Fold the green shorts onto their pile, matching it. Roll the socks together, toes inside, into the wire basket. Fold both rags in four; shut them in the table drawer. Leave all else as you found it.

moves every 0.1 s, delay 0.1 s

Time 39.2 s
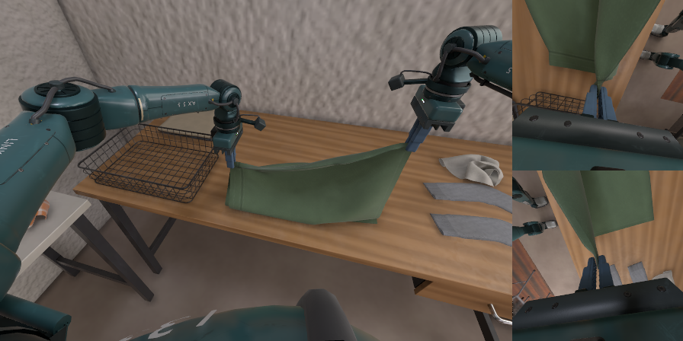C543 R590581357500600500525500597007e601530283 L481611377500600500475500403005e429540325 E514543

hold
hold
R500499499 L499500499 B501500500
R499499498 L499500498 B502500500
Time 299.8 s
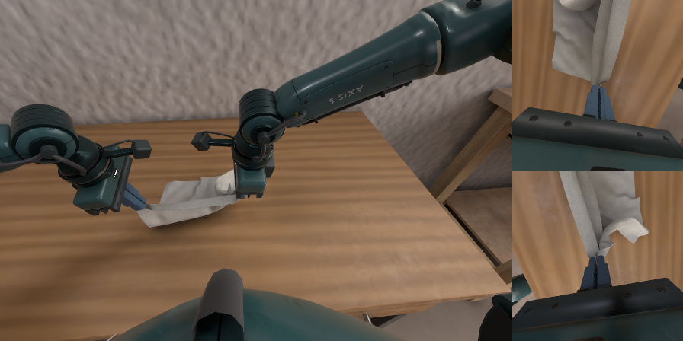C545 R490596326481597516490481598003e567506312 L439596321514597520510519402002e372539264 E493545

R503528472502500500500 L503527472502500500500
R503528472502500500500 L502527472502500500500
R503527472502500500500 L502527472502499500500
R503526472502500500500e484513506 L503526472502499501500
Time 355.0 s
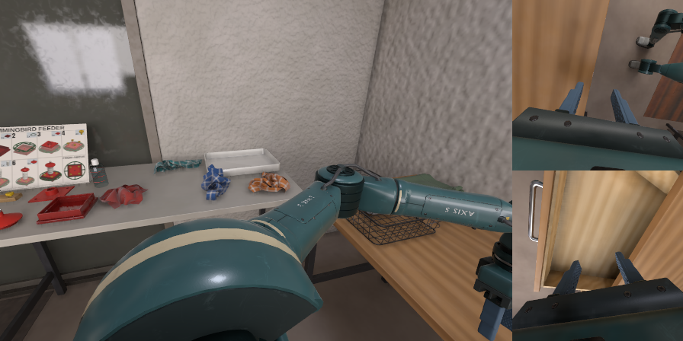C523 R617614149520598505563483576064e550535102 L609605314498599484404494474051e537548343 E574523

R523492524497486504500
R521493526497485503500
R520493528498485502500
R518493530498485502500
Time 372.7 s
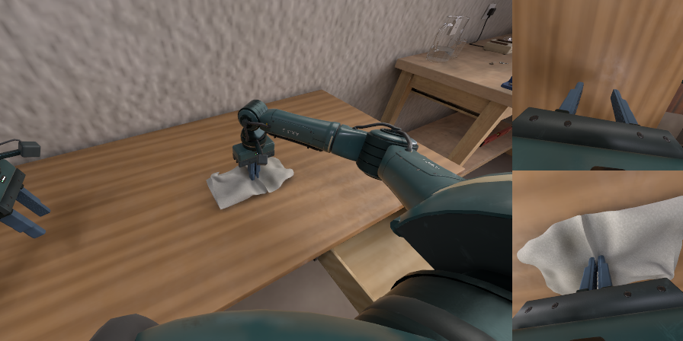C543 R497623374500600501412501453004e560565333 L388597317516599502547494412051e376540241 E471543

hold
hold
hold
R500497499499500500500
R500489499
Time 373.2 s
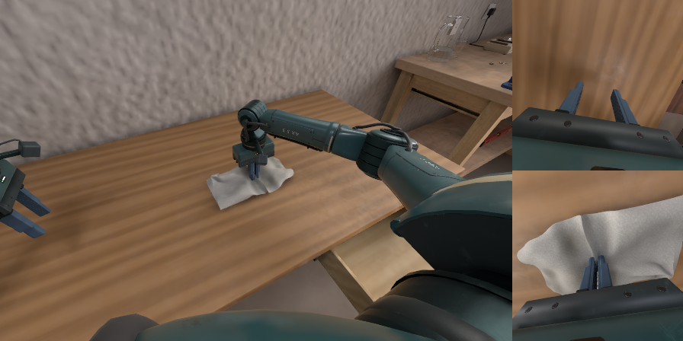C543 R497623374500600501412501453004e560564333 L388597317516599502547494412051e376540241 E471543

R500478500
R500470500
R500467500
R500467500499500500500
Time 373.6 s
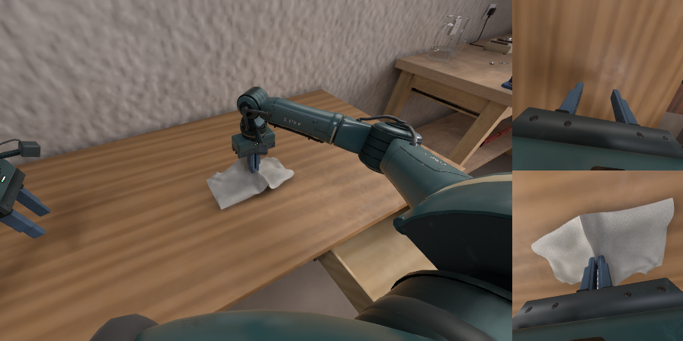C543 R497614374500600500412500453004e561561334 L388597317516599502547494412051e376540241 E471543

R501468499
R502468499
R503468498
R505467498
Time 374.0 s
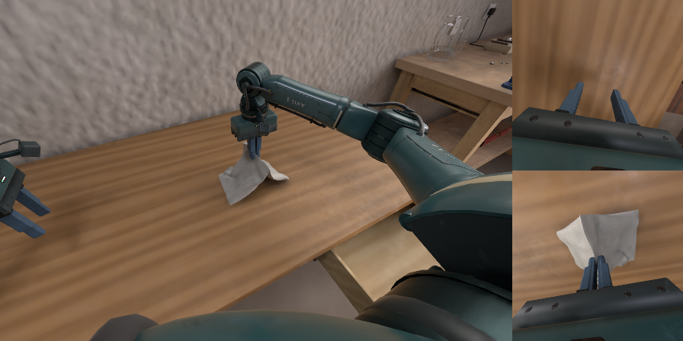C543 R497600374500600499412500453004e561556335 L388597317516599502547494412051e376540241 E471543

R506468498e506482502
R507469498e509475502
R506475497e507477502
R505482498e506486500
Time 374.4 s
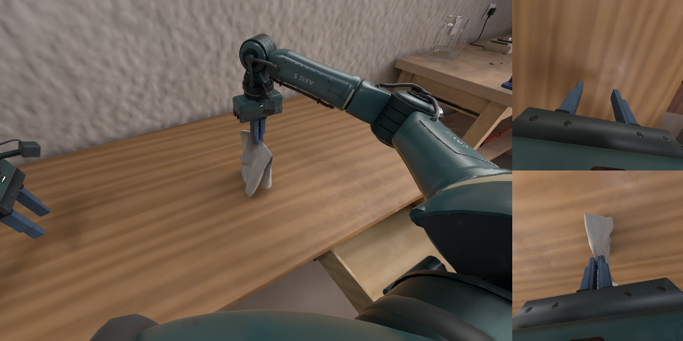C543 R500587373500600500412500453004e563548337 L388597317516599502547494412051e376540241 E471543

R502491499
hold
R500500500
hold
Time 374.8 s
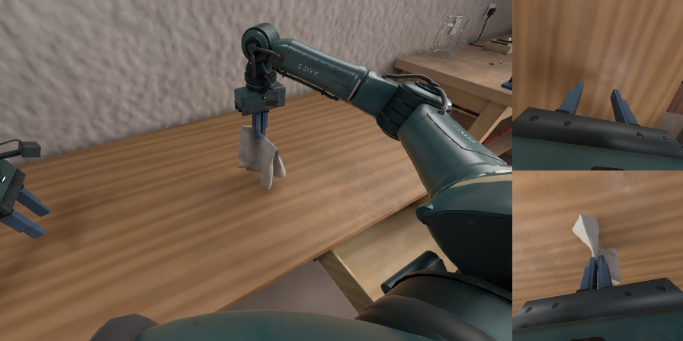C543 R501583373500600499412500453004e565545337 L388597317516599502547494412051e376540241 E471543

hold
hold
hold
hold
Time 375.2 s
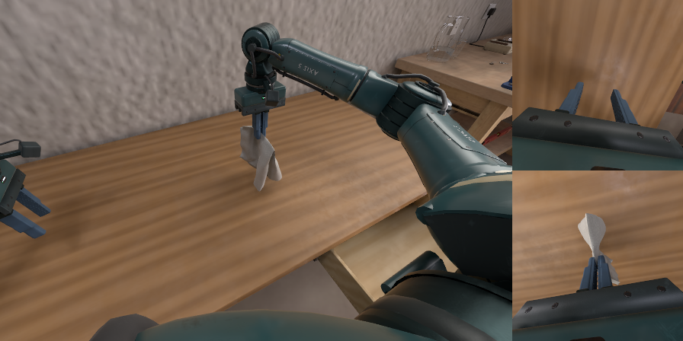C543 R501583373500600499412500453004e565544337 L388597317516599502547494412051e376540241 E471543

hold
hold
hold
hold
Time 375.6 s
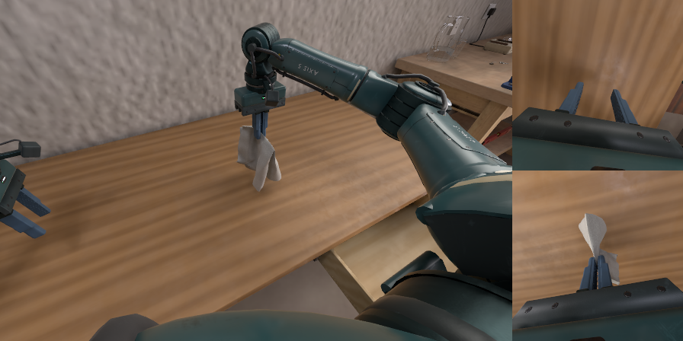C543 R501583373500600499412500453004e564545337 L388597317516599502547494412051e376540241 E471543

hold
hold
hold
hold
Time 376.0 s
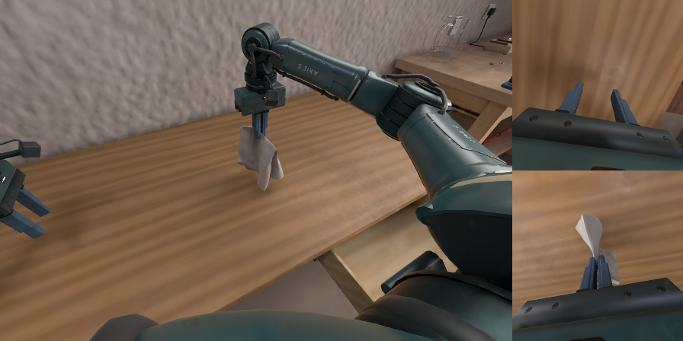C543 R501583373500600499412500453004e564545337 L388597317516599502547494412051e376540241 E471543

hold
hold
hold
hold
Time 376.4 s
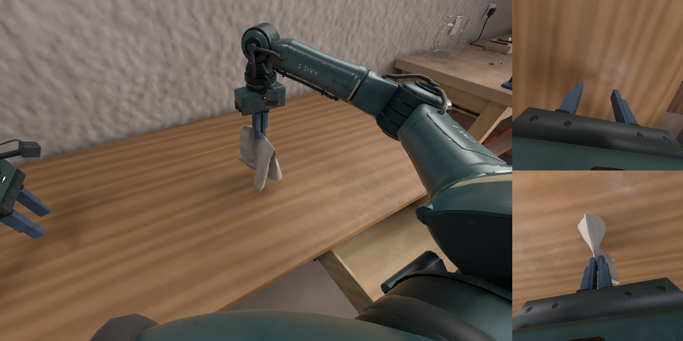C543 R501583373500600499412500453004e564545337 L388597317516599502547494412051e376540241 E471543

hold
hold
hold
hold
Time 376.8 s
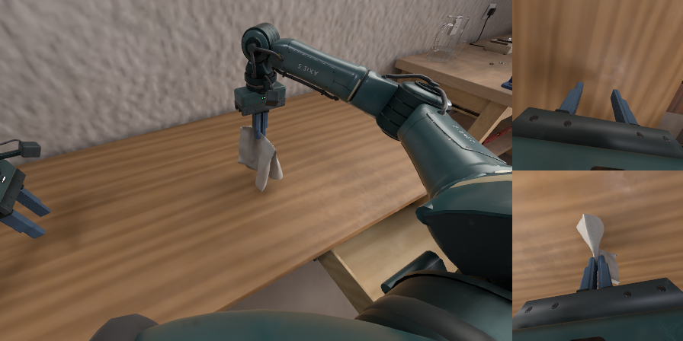C543 R501583373500600499412500453004e564545337 L388597317516599502547494412051e376540241 E471543

hold
hold
hold
hold
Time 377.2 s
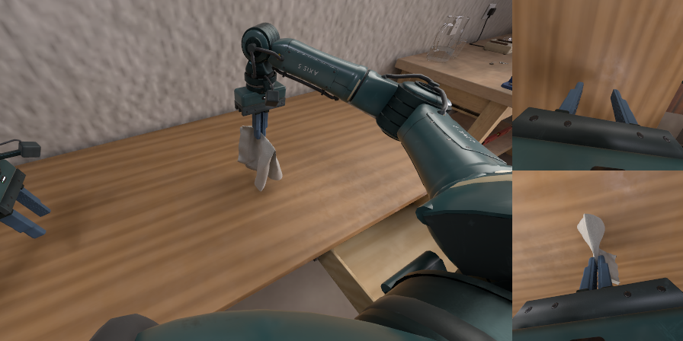C543 R501583373500600499412500453004e564545337 L388597317516599502547494412051e376540241 E471543

hold
hold
hold
hold
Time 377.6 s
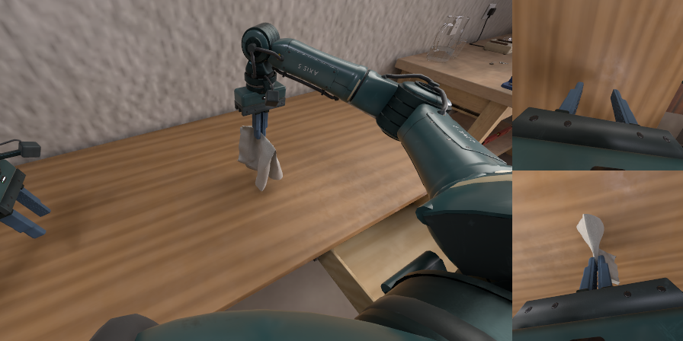C543 R501583373500600499412500453004e565545337 L388597317516599502547494412051e376540241 E471543

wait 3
B499500500
B491499500
B478497500
B463496500
B451495499
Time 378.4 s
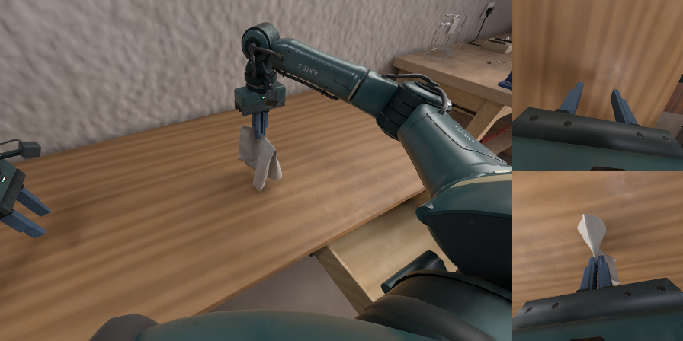C543 R501584373500600499412500453004e564544338 L388598317516599502547494412051e375540242 E471543

B443494499
B440493500
B443493500
B451494500
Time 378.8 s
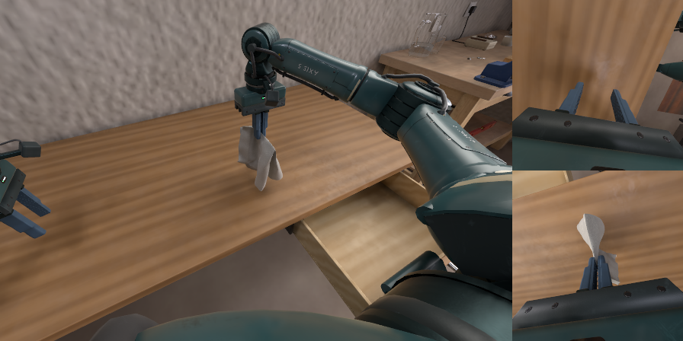C543 R501583373500600499412500453004e562545339 L388597317516599502547494412051e374540244 E471543

B462496499
B477497500
B490498500
B493494500
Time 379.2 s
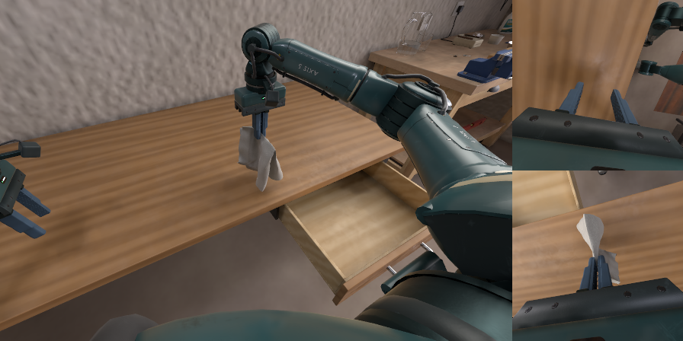C543 R500583373500600500412500453004e564545338 L388597318516599502547495412051e375540242 E471543

B486487500
B476479500
B467473500
B462469499
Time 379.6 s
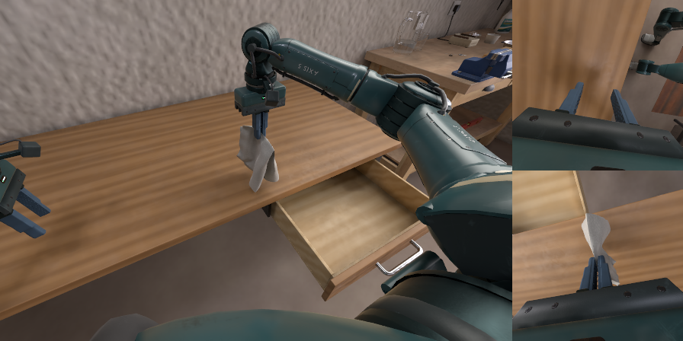C543 R501583373500600499412500453004e562545338 L388597317516599502547494412051e374540242 E471543

B461468499
B464470500
B470475500
B479482500
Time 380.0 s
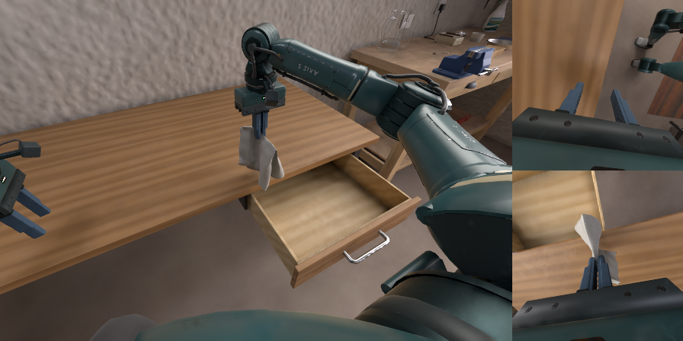C543 R500583373500600499412500453004e562545338 L388597317516599502547494412051e373540242 E471543

B488490500
hold
hold
hold
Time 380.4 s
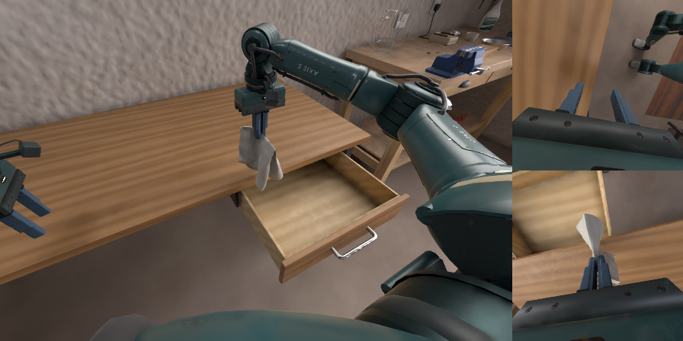C543 R501583373500600499412500453004e565545337 L388597317516599502547494412051e376540241 E471543

hold
hold
hold
hold
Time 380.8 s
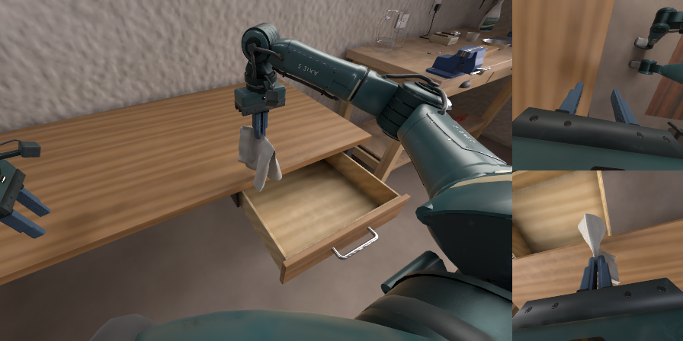C543 R501583373500600499412500453004e564545337 L388597317516599502547494412051e376540241 E471543

hold
hold
hold
hold
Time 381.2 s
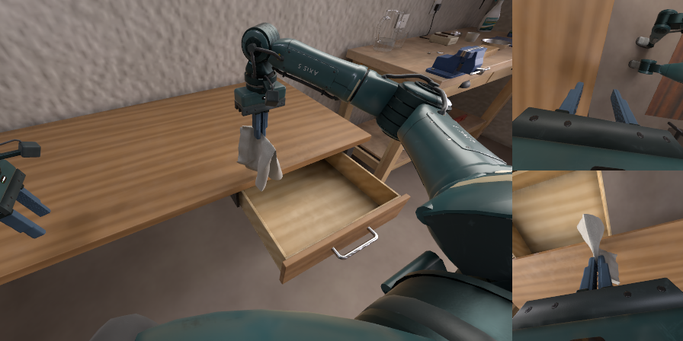C543 R501583373500600499412500453004e564545337 L388597317516599502547494412051e376540241 E471543

R504500501500504500500
R509500502500508500500
R515500503500513500500
R519500503500517500500
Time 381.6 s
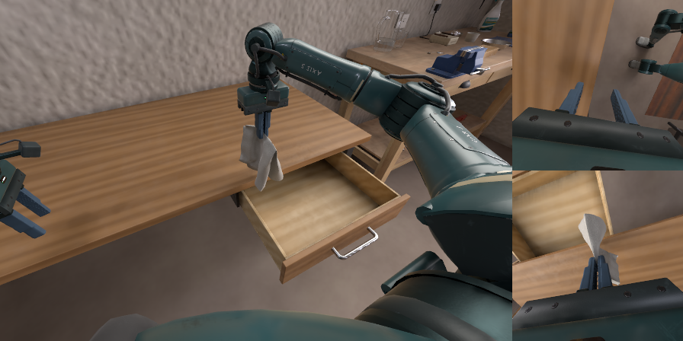C543 R503583373500600499408500460004e566545336 L388597317516599502547494412051e376540241 E471543

R520500504500519500500
R520500504500519500500
R520500504500519500500
R520500503500519500500
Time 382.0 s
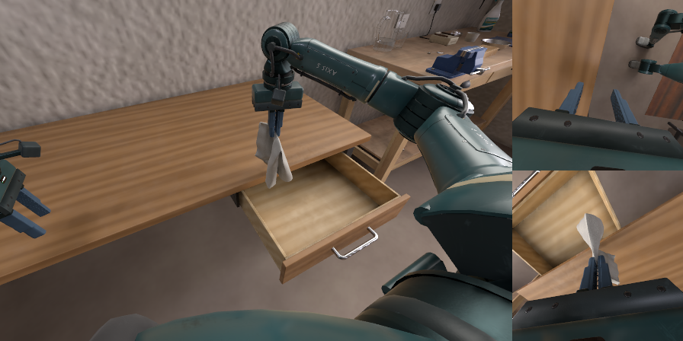C543 R511583375500600499401500486004e572545335 L388597317516599502547494412051e376540241 E471543

R520500503500519500500
R520500504500519500500
R520500504500519500500
R520500504500519500500
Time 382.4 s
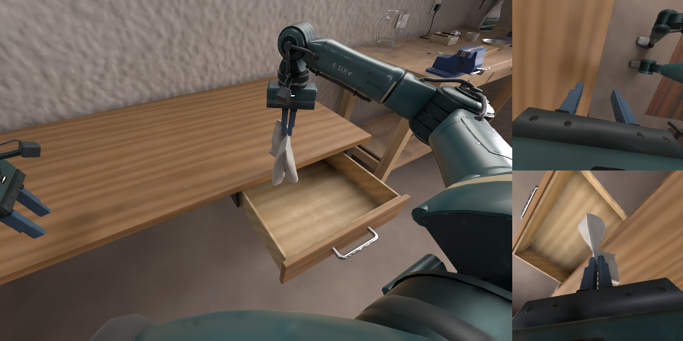C543 R520583376500600500401500514004e578545332 L388597317516599502547494412051e376540241 E471543

R519500503500519500500
R519500503500519500500
R519501503500519500500
R519501503500519500500
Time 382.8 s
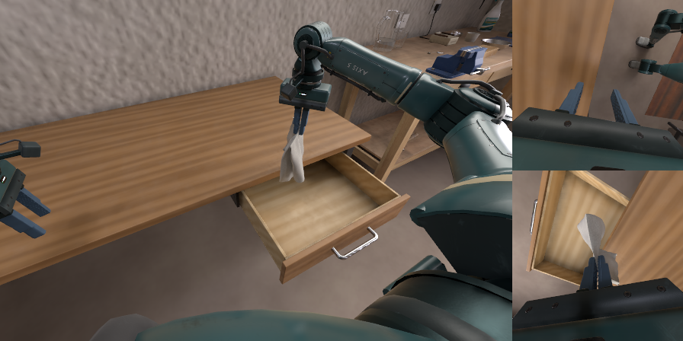C543 R528583378500600500409500541004e583544330 L388597317516599502547494412051e376540241 E471543

R519500503500519500500
R518500503500519500500
R518500503500518500500
R518500503500518500500
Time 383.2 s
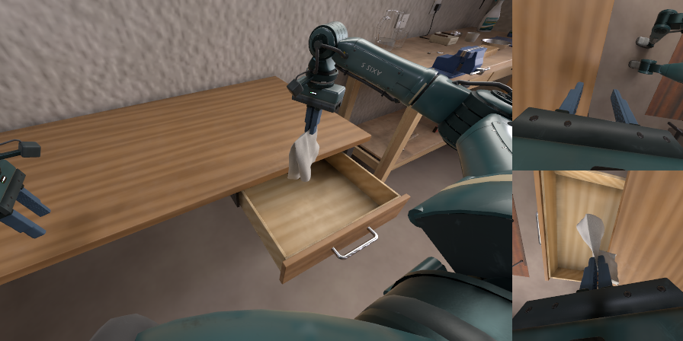C543 R536584379500600500423500564004e587544327 L388597317516599502547494412051e376540241 E471543

R519500503501519500500
R518501503501519500500
R518502503500519500500
R518503503500519501500
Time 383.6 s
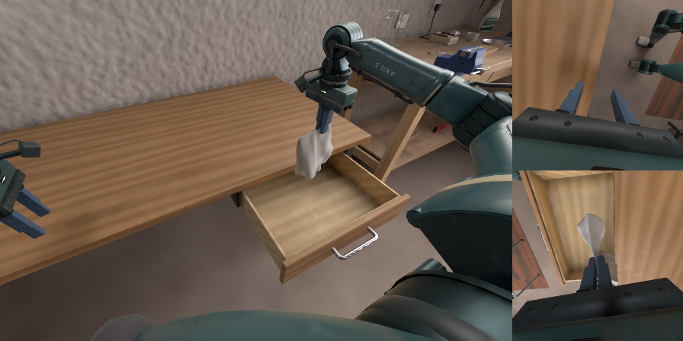C543 R544584380500600500444500583004e591544325 L388597317516599502547494412051e376540241 E471543

R518503503500519501500
R517503503500519500500
R517504503500519500500
R517505503500518500500
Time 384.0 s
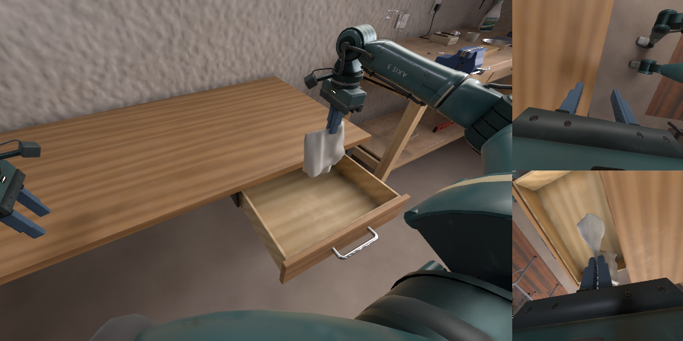C543 R551585382500600500469500595004e595544322 L388597317516599502547494412051e376540241 E471543

R518505502500518500500
R518505502500519500500
R517506502500519500500
R517507503500519500500
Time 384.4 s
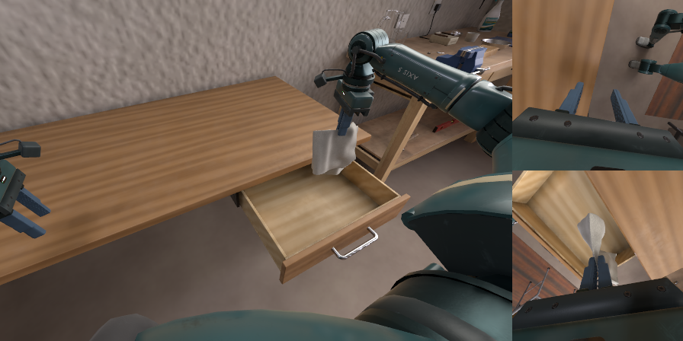C543 R558587383500600500496500600004e598543319 L388597317516599502547494412051e376540241 E471543

R517507503500519500500
R517508502500519500500
R517508502500519500500
R516508502500519500500
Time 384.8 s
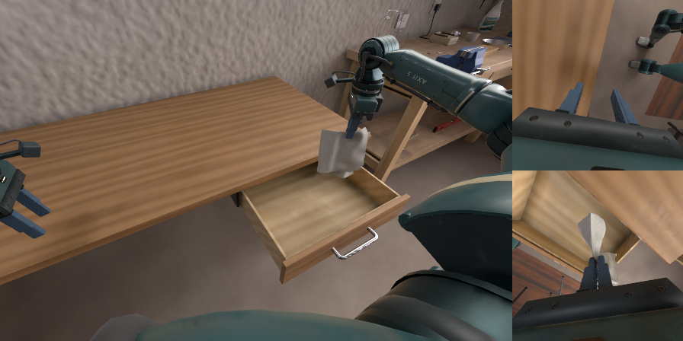C543 R566591384500600500523500597004e600543317 L388597317516599502547494412051e376540241 E471543

R516509502500519500500
R517510502500519500500
R517511502500519500500
R516513502500518500500
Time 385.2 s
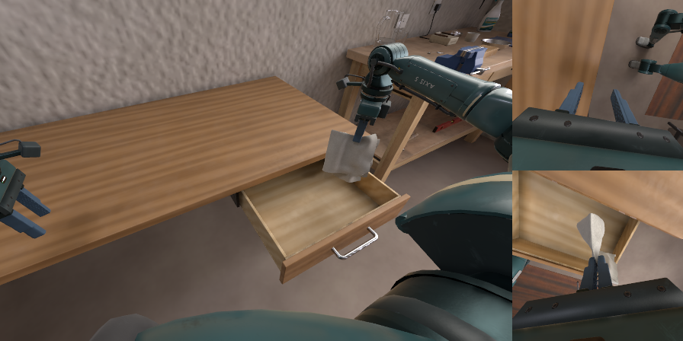C543 R573595385500600500549500587004e602543315 L388597317516599502547494412051e376540241 E471543

R516518502500519500500
R516521502500519500500
R516525502500519500500
R514526502500518501500
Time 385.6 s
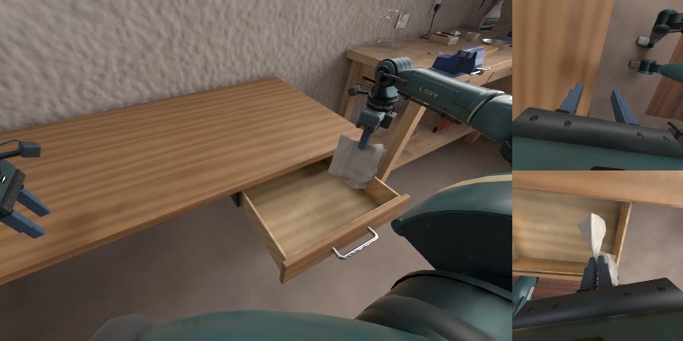C543 R579602385500600500571500570004e603544314 L388597317516599502547494412051e376540241 E471543

R512522501501515501500
R509516501501511500500
R505508500
hold
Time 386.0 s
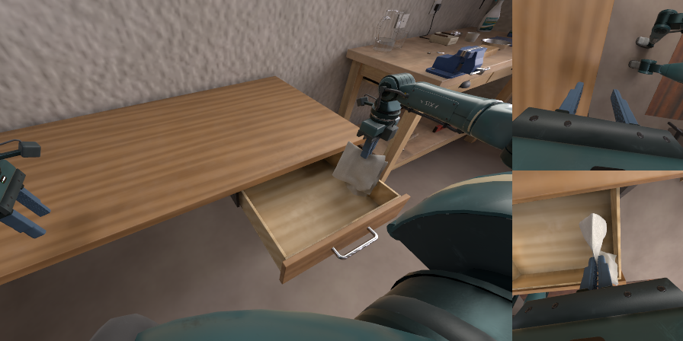C543 R584611386500600500583500555004e604546313 L388597317516599502547494412051e376540241 E471543

R500500500500500500500
hold
hold
hold
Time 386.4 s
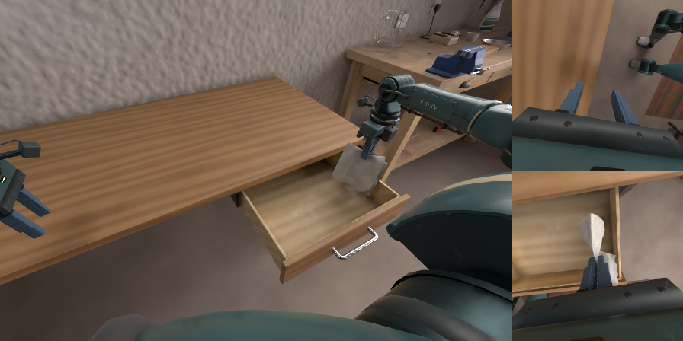C543 R584611386500600500584500555004e604546313 L388597317516599502547494412051e376540241 E471543

hold
hold
hold
hold
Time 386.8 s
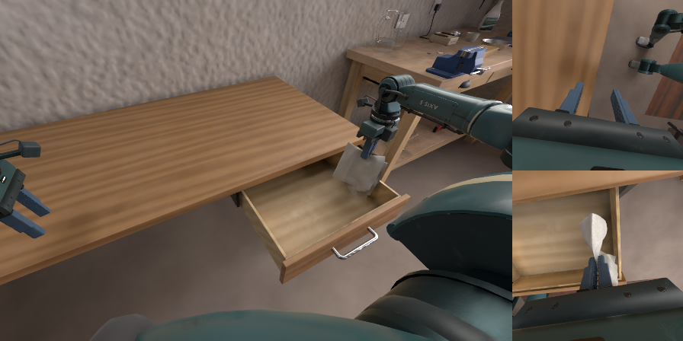C543 R584611386500600500584500555004e604546313 L388597317516599502547494412051e376540241 E471543

hold
hold
hold
hold
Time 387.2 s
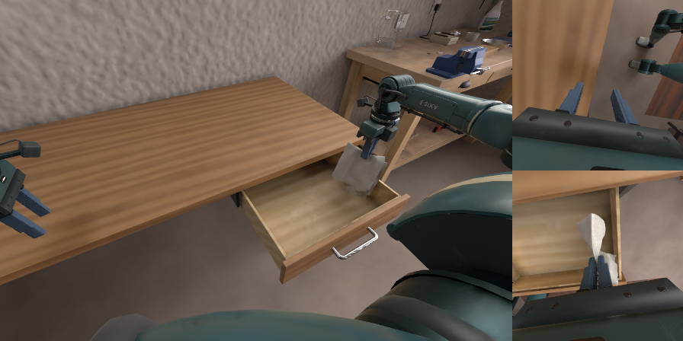C543 R584611386500600500584500555004e604546313 L388597317516599502547494412051e376540241 E471543

hold
hold
hold
hold
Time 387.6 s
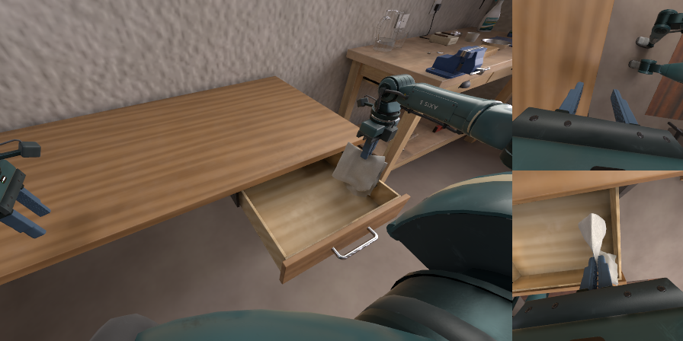C543 R584611386500600500584500555004e604546313 L388597317516599502547494412051e376540241 E471543

hold
hold
hold
hold
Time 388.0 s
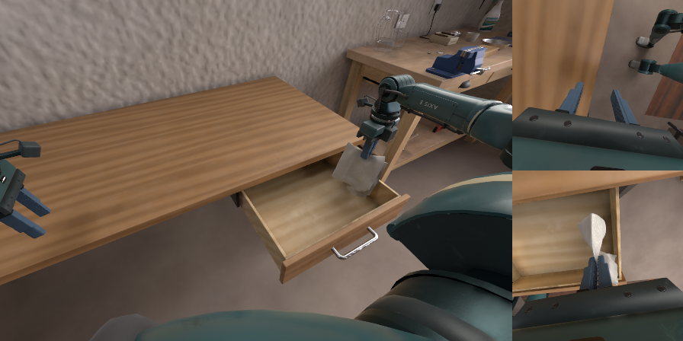C543 R584611386500600500584500555004e604546313 L388597317516599502547494412051e376540241 E471543

hold
R503504501499501500500
R507508502499502500500
R511515502500504500500
R511519502500505500500
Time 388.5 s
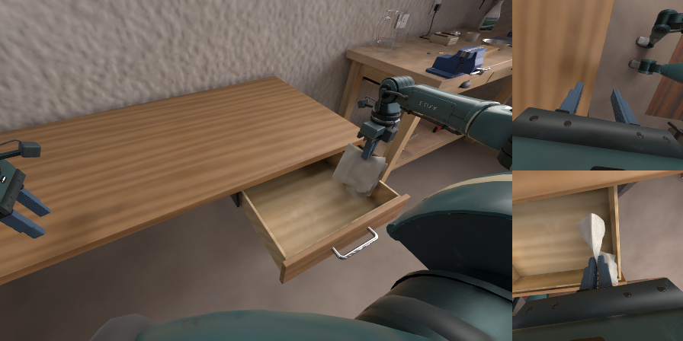C543 R586613386500600500584500554004e603546314 L388597317516599502547494412051e376540241 E471543

R506522500500505499500
R498521498501504498500
R490517493502503497500
R483512490
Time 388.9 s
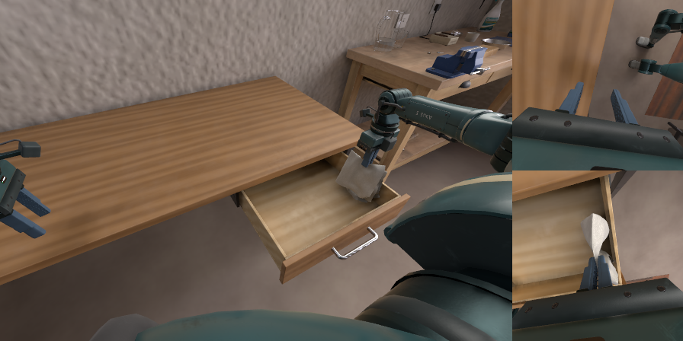C543 R588621386501600500588499548004e602549314 L388597317516599502547494412051e376540241 E471543

R481510489502500497500
R481511490502500496500
R481512490502500496500
R481512489502500496500
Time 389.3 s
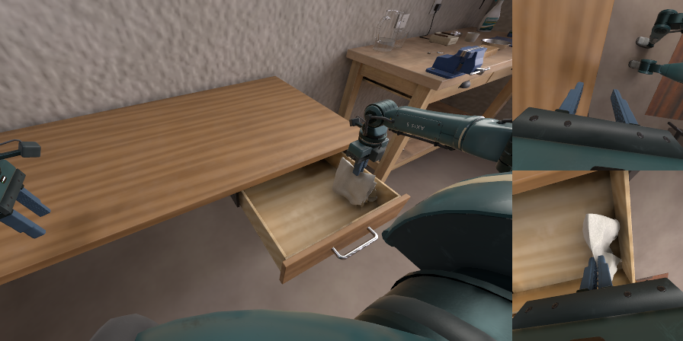C543 R581626382506600503588494547004e604549313 L388597317516599502547494412051e376540241 E471543

R481513489502500496500
R482513490502500496500
R482513491502500496500
R482513491503500495500e495504504
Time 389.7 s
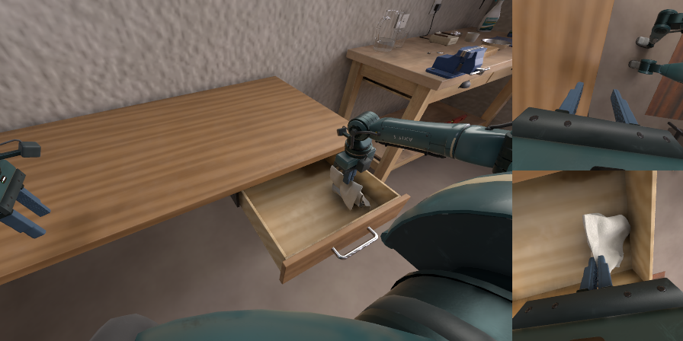C543 R573632377512599506587487547004e603551313 L388597317516599502547494412051e376540241 E471543

R483514490503500494500e493504506
R483514491504500494500
R484515491504500494500
R483515491503500494500
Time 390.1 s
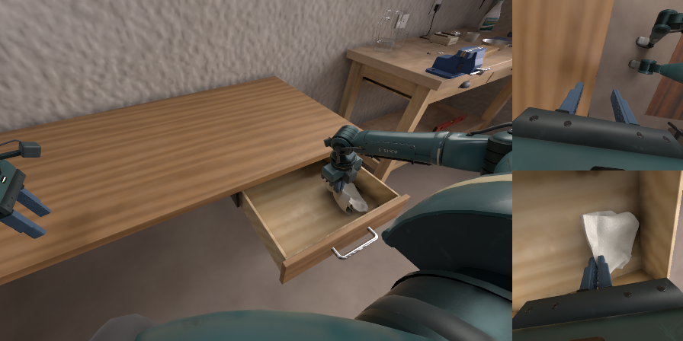C543 R566638373519598511586478546004e600553315 L388597317516599502547494412051e376540241 E471543

R485516492503501494500
R485518492503500494500
R487518492504500493500
R487518493504500493500
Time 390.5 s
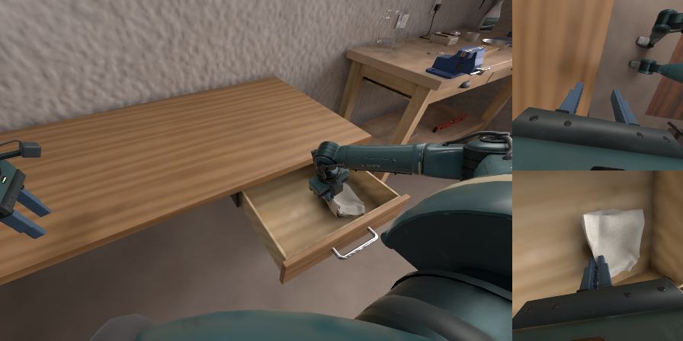C543 R559644370528595515584468545004e595558318 L388597317516599502547494412051e376540241 E471543

R490515494503500495500
R493511496502500497500
R497506499501500498500
hold
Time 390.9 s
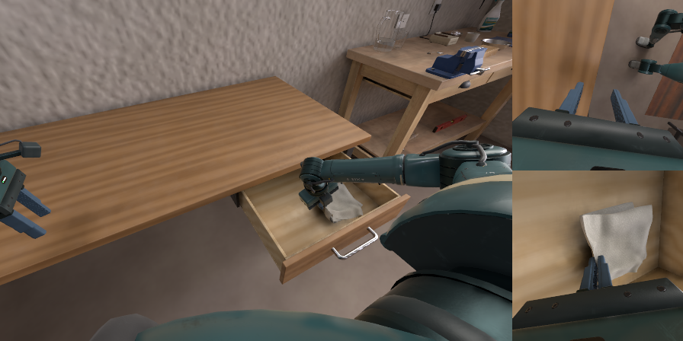C543 R555651367535592519581460543004e591563320 L388597317516599502547494412051e376540241 E471543

hold
hold
hold
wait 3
R498502500503500496500
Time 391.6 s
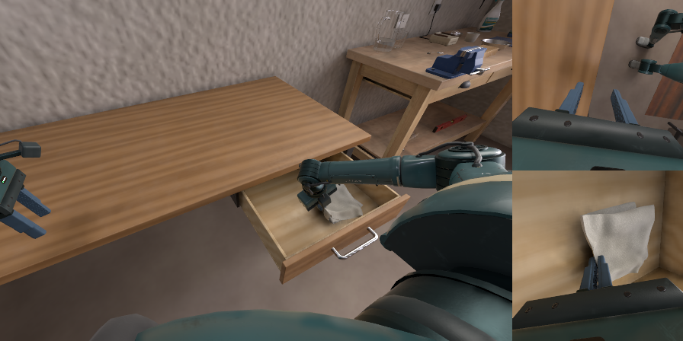C543 R554651367536591519580459543004e590564320 L388597317516599502547494412051e376540241 E471543

R497505500505500493500
R497504499
R499501499501500498500
hold
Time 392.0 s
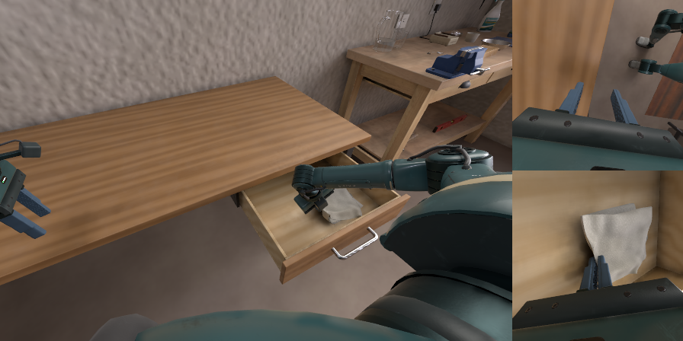C543 R554652367541588523578453541004e587566321 L388598317516599502547494412051e376540241 E471543

R500501500
hold
R500500500500500500526
hold
hold
